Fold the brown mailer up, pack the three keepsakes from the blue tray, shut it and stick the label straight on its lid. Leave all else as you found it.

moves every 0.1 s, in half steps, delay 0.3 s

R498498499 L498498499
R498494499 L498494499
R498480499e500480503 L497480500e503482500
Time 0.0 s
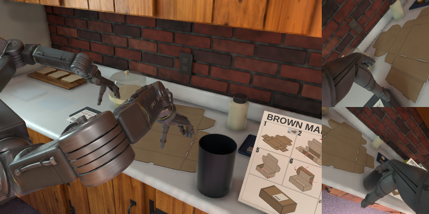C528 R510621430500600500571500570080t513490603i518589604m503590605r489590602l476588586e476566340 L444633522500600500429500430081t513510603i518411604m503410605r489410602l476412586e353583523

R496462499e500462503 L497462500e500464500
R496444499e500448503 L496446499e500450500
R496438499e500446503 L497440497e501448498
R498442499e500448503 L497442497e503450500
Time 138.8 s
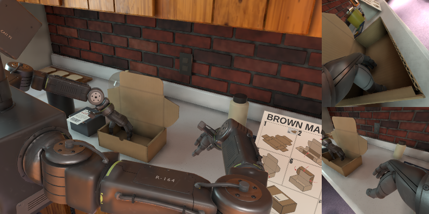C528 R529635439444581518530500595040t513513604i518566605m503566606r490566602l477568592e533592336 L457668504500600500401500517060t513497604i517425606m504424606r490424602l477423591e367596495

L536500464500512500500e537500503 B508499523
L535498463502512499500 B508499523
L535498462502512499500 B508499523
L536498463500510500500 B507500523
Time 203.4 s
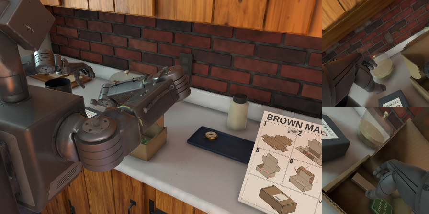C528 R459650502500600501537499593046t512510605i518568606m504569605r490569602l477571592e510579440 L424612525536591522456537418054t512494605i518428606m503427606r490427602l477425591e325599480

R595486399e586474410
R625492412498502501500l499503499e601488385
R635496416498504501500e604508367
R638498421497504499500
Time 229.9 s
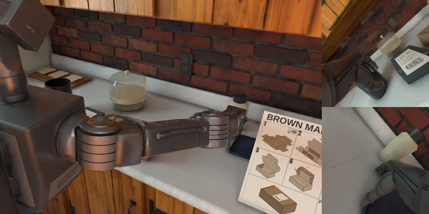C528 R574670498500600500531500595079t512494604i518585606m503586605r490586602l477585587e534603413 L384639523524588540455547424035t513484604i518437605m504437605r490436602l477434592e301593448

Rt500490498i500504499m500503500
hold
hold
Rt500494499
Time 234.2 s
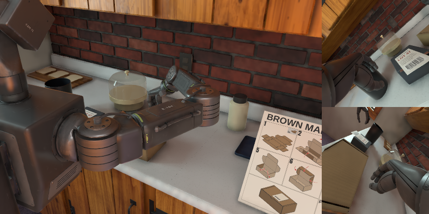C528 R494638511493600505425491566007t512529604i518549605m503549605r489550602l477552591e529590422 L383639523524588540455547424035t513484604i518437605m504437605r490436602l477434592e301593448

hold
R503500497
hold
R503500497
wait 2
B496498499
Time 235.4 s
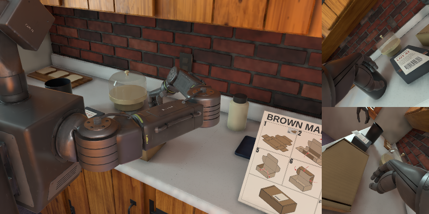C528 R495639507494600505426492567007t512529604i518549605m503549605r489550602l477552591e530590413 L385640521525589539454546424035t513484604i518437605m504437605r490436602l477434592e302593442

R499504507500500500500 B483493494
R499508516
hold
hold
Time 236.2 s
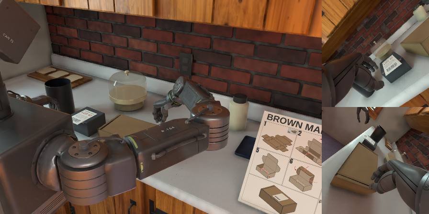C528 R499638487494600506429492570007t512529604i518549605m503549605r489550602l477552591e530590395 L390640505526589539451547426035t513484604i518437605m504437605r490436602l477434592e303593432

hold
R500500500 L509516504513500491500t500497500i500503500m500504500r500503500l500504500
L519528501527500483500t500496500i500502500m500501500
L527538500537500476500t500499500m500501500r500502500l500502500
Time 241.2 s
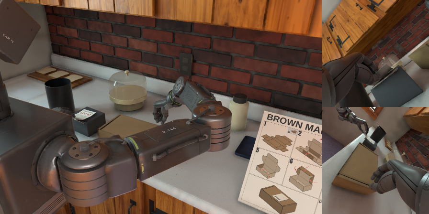C528 R500638485494600506429491570007t512529604i518549605m503549605r489550602l477552591e531590395 L404647512549551571471586458000t513466604i518456604m503457605r490460601l477460592e320599454

L483436473
L483436473
L487456480
L494478489
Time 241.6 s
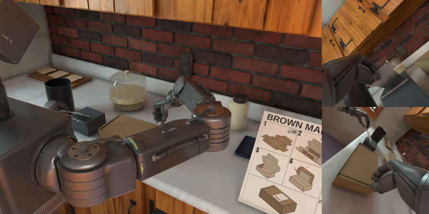C528 R500638485494600506429491570007t512529604i518549605m503549605r489550602l477552591e531590395 L401637508549551571471586458000t513466604i518456604m503457605r490460601l477460592e313595447

hold
L502498499
hold
hold
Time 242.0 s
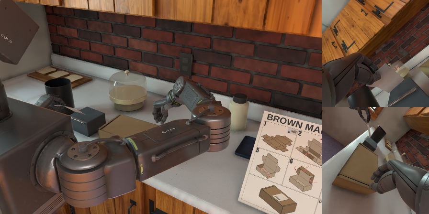C528 R500637485494600506429491570007t512529604i518549605m503549605r489550602l477552591e531590395 L400631506549551571471586458000t513466604i518456604m503457605r490460601l477460592e309593443

hold
hold
R494502510 L542498489500498500500
R489504522 L585496481
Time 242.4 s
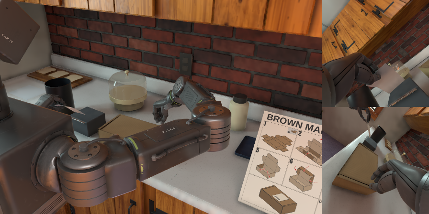C528 R500638485494600506429491570007t512529604i518549605m503549605r489550602l477552591e531590395 L400631506549551571471586459000t513465604i518456604m503457605r490460601l477460592e309593443

R491504521 L615496474500496500500e582522592
L621496473500496500500i500505498m500502499r499499500e596524594
R500500500500500500500 L623494472500496500500e608524590
L622494470500496500500e611540575
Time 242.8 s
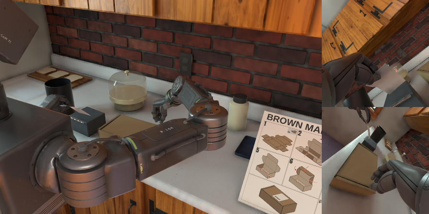C528 R498638488494600506429491570007t512529604i518549605m503549605r489550602l477552591e528590398 L411631504548550572472586458000t513465604i518456604m503457605r490460601l477460592e317596452

L621494468500496500500e612558559
L619496469500496500500e612576541
L620494471500496500500e610586526
L619494474502496499500e612592511
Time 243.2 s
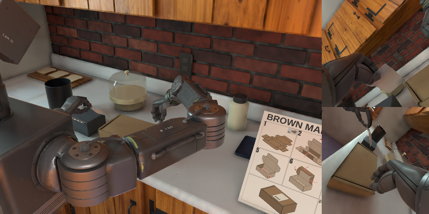C528 R498638489494600506429491570007t512529604i518549605m503549605r489550602l477552591e528590398 L433630499546550573473586457000t513465604i518456604m503457605r489459601l477460592e336602466

L618494472502496499500e616592498
L617496473502496499500e616592485
L607498476500496500500e608584473
L589502481e591574466
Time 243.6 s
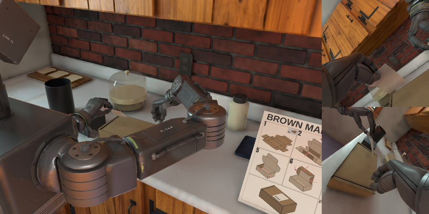C528 R498638489494600506429491570007t512529604i518549605m503549605r489550602l477552591e528590398 L455630495544550574474586457000t513465604i518456604m503456605r489459601l477460592e356618469

L555510489e556554469
L525516496502500499500e526536477
L504512500e507518487
hold
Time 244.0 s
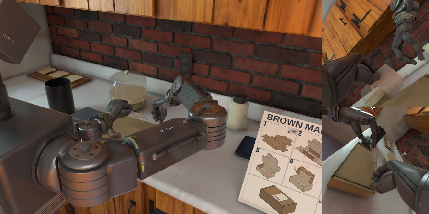C528 R498638489494600506429491570007t512529604i518549605m503549605r489550602l477552591e528590398 L472631491542551575475586456000t513465604i518456604m503456605r489459601l477460592e372632464

hold
hold
hold
hold
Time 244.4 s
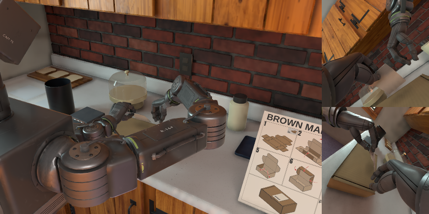C528 R498638489494600506429491570007t512529604i518549605m503549605r489550602l477552591e528590398 L472632492542550575475586456000t513465604i518456604m503456605r489459601l477460592e373634462

hold
R496498497 L497498499
hold
R496498497
hold
L497500499
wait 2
L495510498i499506498
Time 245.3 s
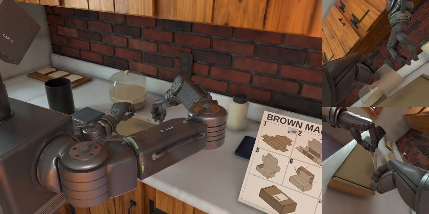C528 R498638489494600506429491570007t512529604i518549605m503549605r489550602l477552591e528590398 L472632492543550575475586456000t513465604i518456604m503456605r489459601l477460592e373634463

L493520499500498500500e494518485
L492528497e493532474
L492532493e492540468
L493534486e492542463
L492534480e491542462
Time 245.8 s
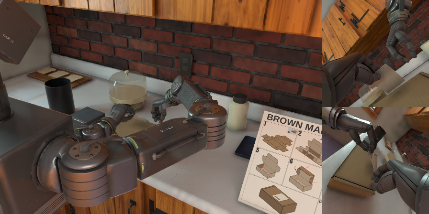C528 R498638489494600506429491570007t512529604i518549605m503549605r489550602l477552591e528590398 L472635492542551575476586456000t513465604i518456605m503456605r489459601l477460592e372636460

L492532480498500501500e493536465
L491532482495500503500e493528470
L493528486493500504500e496522475
L496526488491500505500e498518479
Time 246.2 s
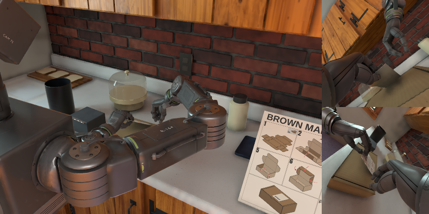C528 R498638488494600506429491570007t512529604i518549605m503549605r489550602l477552591e528590398 L470642489542551575475586456000t513465604i518456605m503456605r489459601l477460592e370644454

L497524490489500506500e501518479
L497522490489500506500e501516481
L498514492493500504500
hold
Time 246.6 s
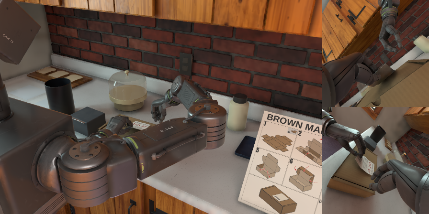C528 R498638489494600506429491570007t512529604i518549605m503549605r489550602l477552591e528590398 L470647487540556572473583451000t513465604i518456605m503456605r489459601l477460592e369648450

hold
hold
R473510517
R445522538
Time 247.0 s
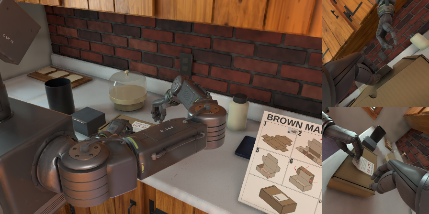C528 R498638489494600506429491570007t512529604i518549605m503549605r489550602l477552591e528590398 L469649486539559571471581449000t513466604i518456605m503456605r489459601l477460592e369649448

R425532551 L497500499
R422534554e438518564
R426532552e434516559
R432532547
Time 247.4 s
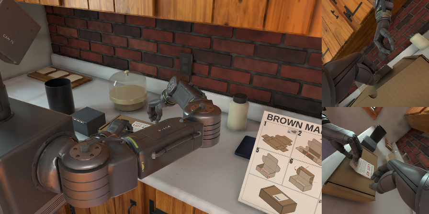C528 R491642494494600506429492570007t512529604i518549605m503549605r489550602l477552591e523593404 L470649486539559571471581449000t513466604i518456605m503456605r489459601l477460592e369649448

R453530531
R475530513
R494530501
R501524497
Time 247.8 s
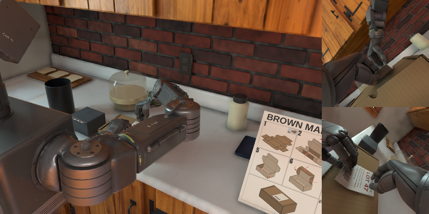C528 R479648503494600505429492570007t512529604i518549605m503549605r489550602l477552591e512595413 L469649486539559571471581449000t513466604i518456605m503456605r489458602l477460592e369648448

R501496497
R497476495
R491470487
R485478472
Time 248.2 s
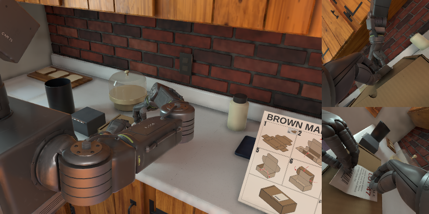C528 R478651503494600506429491570006t512530604i518549605m503549605r489550602l477552591e511598414 L469649486539559571471581449000t513466604i518457605m503456605r489459602l477460592e369648448

R482490462e528482481
R482498462
R486510473
R491522487
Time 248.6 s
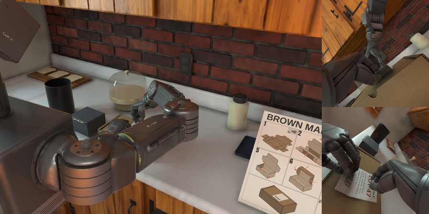C528 R476647500494600506429491570007t512529604i518549605m503549605r489550602l477552591e515594411 L469649486539559571471581448000t513466604i518457605m503456605r489459602l477460592e369648448

R497530495
R498530496 Lt500494498i499505498m500502500
R500520496 L500496500t500498499i500502499m500501500
L500492500t500499500i500499500m500499500r500500499
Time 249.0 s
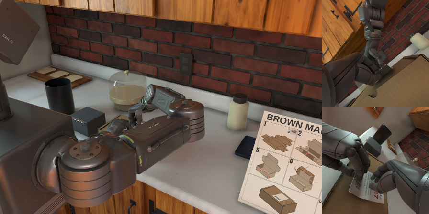C528 R474650497494600506429491570007t512529604i518549605m503549605r489550602l477552591e517595410 L469649487539559571471581448000t513466604i518457605m503456605r489458602l477460592e369649448

L501490502t500500499i501497501m500497500r500499500l500499500
Rt501497501 L502490504i500496501m500496500r500498500l500498500
Rt501496501 L502490504t501500499i500496500m500496500r500497500l500498500
Rt501496502 L502490504t501503499i500494500m500493500r500492500l500493500
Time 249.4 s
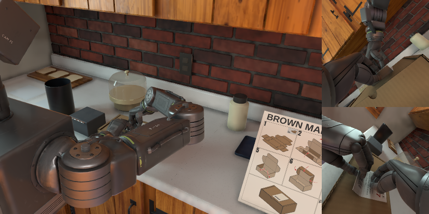C528 R475651496494600506429491570005t512532603i518549605m503549605r489550602l477552591e517596410 L470649487539559571471581449000t512469605i518457604m503456605r489458601l476459592e370649448

R497514499t501495502 L499492503t501510500i500489500m500489500r500487500l500486500
L499492503t501511500r500488501l500487500
Rt501494502 Lt501509499r500492501l500492500
Lt501506499l501494500
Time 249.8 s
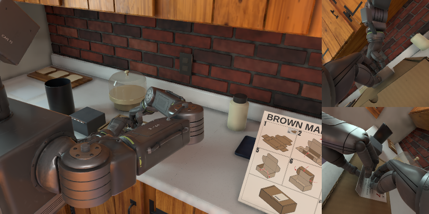C528 R475651496494600506429491570005t512531604i518549605m503549605r489550602l477552591e517596410 L470647487539559571472581449014t512475604i518449605m503448605r489450601l476451592e370648449

L500500500
Rt501493502 Lt500501500i500499500
Lt500499500
Lt500498501
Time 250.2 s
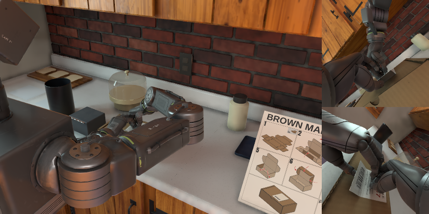C528 R475651496494600506429491570006t512531604i518549605m503549605r489550602l477552591e517596410 L470647488539559571472581449029t513484604i518443605m503443605r489442602l477441592e370648449

Rt502492502 Lt500497501
Lt500497501
Lt500497500
L501502502t500497500
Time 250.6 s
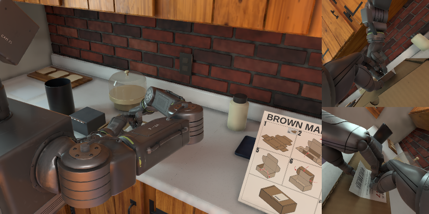C528 R475651496494600506429491570006t512531604i518549605m503549605r489550602l477552591e517596410 L470647488539559571472581449028t513483604i518442605m503443605r489442602l477440592e370648449

Rt502491502 L502502504
Rt502491503
hold
hold
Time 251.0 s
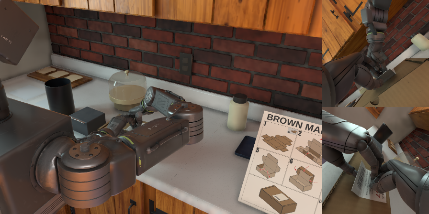C528 R475651496494600506429491570006t512530604i518549605m503549605r489550602l477552591e517596410 L470647488539559571472581449025t513480604i518442605m503443605r489442602l477440592e370648449

Rt503490502
hold
L494498492
L483494480
Rt503490502 L468490474t500503500i500497500m500497500r500497500l499497500
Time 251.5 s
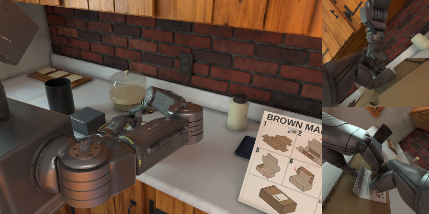C528 R475651496494600506429491570006t512530605i518549605m503549605r489550602l477552591e517596410 L470647488539559571472581449024t513479604i518442605m503443605r489442602l477440592e371648449

Rt503489502 L454486477498500501500e460510480
L435482493496500502500e440502484
L412476517495500503500
L392472536495500503500
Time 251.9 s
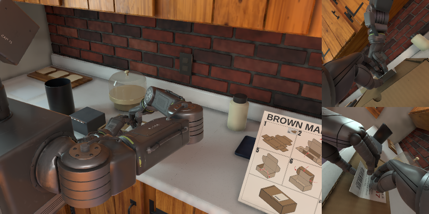C528 R475651497494600506429491570006t513530605i518549605m503549605r489550602l477552591e517596410 L467646485539559571471581448027t513480604i518441605m503441605r489441602l477439592e366649447

L384470545493500504500
R499504498 L385464551491500505500e384424520
R501482497t503489501 L390456557489500508500e390408523
R495470487 L396448564487498509500e399394523
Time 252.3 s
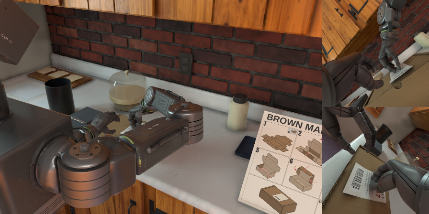C528 R475651497494600506429491570007t512530605i518549605m503549605r489550602l477552591e517596410 L451642488539562568470579446030t512482604i518439605m503440605r489439602l477437592e349644447

R486472469t500496500 L401440565485498510500
R474484450t498506499 L404436566483498511500
R470494443t498509499 L405436568480500510500
R475502452e518484484 L406438571480500510500
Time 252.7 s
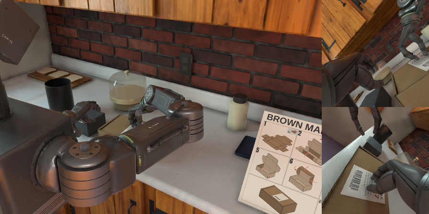C528 R474648496494600506429492570017t515520606i518549605m503549605r489550602l477552591e519593408 L431635499536569563466573440030t512482604i518439605m503440605r489439602l477437592e329626451

R488512472t499504499e509494491 L407438573480500510500
R494520489 L407444573482498509500
R500522496 L408456575484494508500
R501524497 L410474579484490508500
